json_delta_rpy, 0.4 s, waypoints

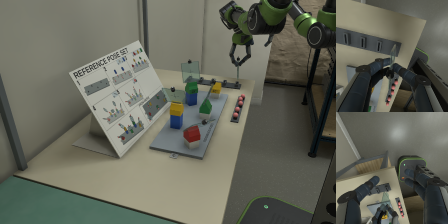R 396 -413 181, -4 10 -99, -99 -10 3, 54, tips 0 -36 145, 12 35 146, -12 35 146. L 421 -213 124, 1 7 -100, -92 -39 -4, 0, tips 0 8 144, 12 -8 146, -12 -7 146. Base. Camera -49 1041 550, 51 -72 -47, -82 -57 0

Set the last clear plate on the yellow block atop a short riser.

{"right": {"position": {"x": 0.2, "y": 0.0, "z": 0.0}, "rotation": {"roll": -0.1, "pitch": 0.0, "yaw": 0.0}, "thumb": {"thumb_x": 0.0, "thumb_y": -0.3, "thumb_z": 0.0}, "index": {"index_x": 0.0, "index_y": 0.7, "index_z": 0.0}, "middle": {"middle_x": 0.0, "middle_y": 0.7, "middle_z": 0.0}}, "left": {"position": {"x": 17.0, "y": 47.1, "z": 34.0}, "rotation": {"roll": 12.6, "pitch": -6.8, "yaw": 29.0}, "thumb": {"thumb_x": 0.0, "thumb_y": -26.0, "thumb_z": -16.0}, "index": {"index_x": 0.0, "index_y": 23.4, "index_z": -12.4}, "middle": {"middle_x": 0.0, "middle_y": 24.7, "middle_z": -13.4}}, "base": {"forward": 0.0, "left": -0.1, "turn_left": 0.0}}
